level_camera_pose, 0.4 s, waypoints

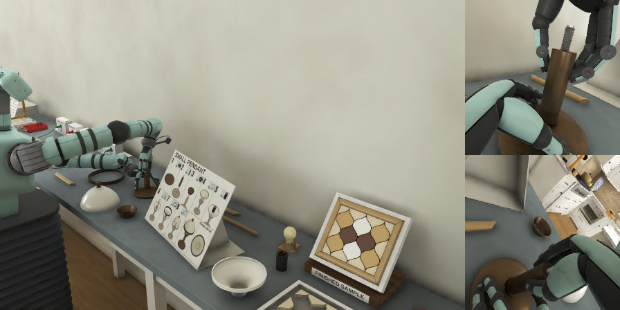R -378 742 1779, 0 100 0, -33 0 -94, 19, tips 14 24 104, 18 54 105, 3 56 105. L -382 818 1780, 25 53 -81, -97 10 -23, 81, tips 15 8 102, 18 -89 104, 3 -89 105. Base. Camera 845, 0 35 94, 100 0 0
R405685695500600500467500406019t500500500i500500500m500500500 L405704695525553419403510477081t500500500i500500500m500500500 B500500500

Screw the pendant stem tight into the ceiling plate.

R406686694500600500414500449004t501521492i499486495m501489496 L404706695524553419403509477070t495497500m496508501
